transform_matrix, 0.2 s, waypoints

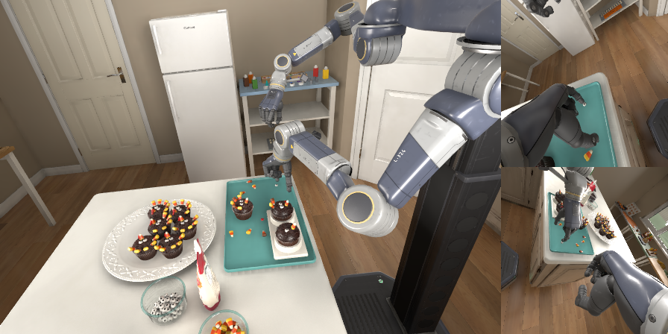R 389 -349 148, 0 0 -100, 58 82 0, 9, tips 18 30 107, 18 64 108, 6 43 74, -10 41 66, -22 39 60. L 398 -115 36, -4 12 -99, -33 93 13, 46, tips 16 -4 124, 15 -88 123, 7 -43 74, -10 -40 66, -21 -39 60. Base. Camera 495 651 575, 1 -86 -52, -99 5 -10
right matrix: -0.816 0.578 0.003 0.389 0.578 0.816 0.001 -0.349 -0.002 0.003 -1.000 0.148; gripper: 0.009; thumb: 0.018 0.030 0.107; index: 0.018 0.064 0.108; middle: 0.006 0.043 0.074; ring: -0.010 0.041 0.066; little: -0.022 0.039 0.060
left matrix: -0.942 -0.334 -0.042 0.398 -0.336 0.934 0.124 -0.115 -0.002 0.131 -0.991 0.036; gripper: 0.046; thumb: 0.016 -0.004 0.124; index: 0.015 -0.088 0.123; middle: 0.007 -0.043 0.074; ring: -0.010 -0.040 0.066; little: -0.021 -0.039 0.060
base: 0.000 0.000 0.000

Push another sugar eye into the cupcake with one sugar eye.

right matrix: -0.816 0.578 0.003 0.389 0.578 0.816 0.001 -0.349 -0.002 0.002 -1.000 0.148; thumb: 0.018 0.029 0.107; index: 0.017 0.064 0.108; ring: -0.010 0.041 0.065; little: -0.021 0.039 0.060
left matrix: -0.926 -0.377 -0.036 0.403 -0.378 0.921 0.090 -0.124 -0.001 0.097 -0.995 0.043; gripper: 0.030; thumb: 0.016 -0.016 0.108; index: 0.016 -0.076 0.107; middle: 0.007 -0.043 0.073
